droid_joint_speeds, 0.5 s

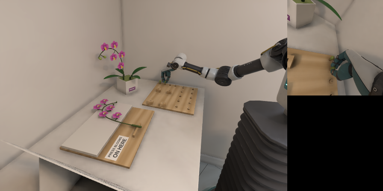R joints 34 42 65 22 -66 22, 534 -622 846, 0 -1 -100, 79 -61 0, 6, tips 15 36 124, 24 57 125, 6 57 125, -10 40 59, -21 40 53. Torso joints 305. Base. Camera 502 583 1333, 15 -87 -46, -98 -18 2

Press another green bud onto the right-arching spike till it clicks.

[0.15, 0.11, 0.22, 0.02, -0.38, 0.09, 1.00, 0.000, 0.000, 0.000, 0.000, 0.000, 0.000, 0.000, 0.000, 0.000, 0.000, 0.002, -0.002, -0.001, 0.002, -0.002, 0.000, 0.000, 0.000, 0.000]
